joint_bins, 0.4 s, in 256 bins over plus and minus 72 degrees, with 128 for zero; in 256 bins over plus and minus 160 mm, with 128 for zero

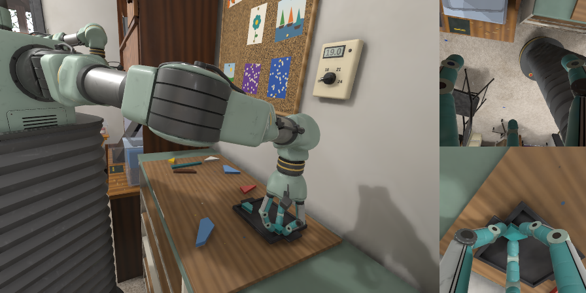R joints 99 105 -111 84 -119 92 67, 218 -701 44, 0 0 -100, 42 91 0, 21, tips 0 -18 147, 16 10 147, -16 10 147. L joints 109 41 -83 113 -114 128 -60, 417 176 295, 0 0 -100, 0 -100 0, 142, tips 0 82 147, 71 -41 147, -71 -41 147. Torso joints 400. Base. Camera -256 -720 374, 88 37 -29, 41 -91 8

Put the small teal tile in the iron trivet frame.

128 128 128 128 128 128 128 44 128 125 129 131 130 129 123 131 129 128 128 128 128 128 128 128 255 128 128 128 128 128 128 128 128 128 128 128 128 128
